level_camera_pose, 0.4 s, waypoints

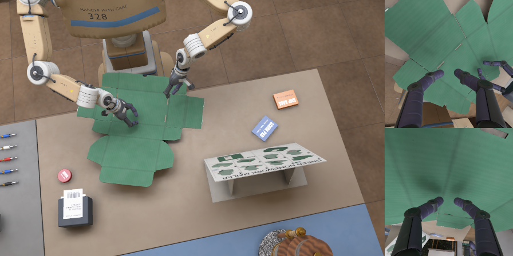R -239 1508 569, 44 90 -1, -9 6 99, 20, tips 0 -19 146, 0 18 147. L -79 1451 663, -30 91 -28, -63 -41 -66, 20, tips 0 19 146, 0 -18 146. Base. Camera 1545, 1 94 33, 100 -1 0
R440877392544590499491506599020t500500500i500500500 L480863416470591472437459434020t500500500i500500500 B500500500

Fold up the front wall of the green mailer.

R445877391540589478513519597020t500501500i500499500 L490865401484590461412469465020
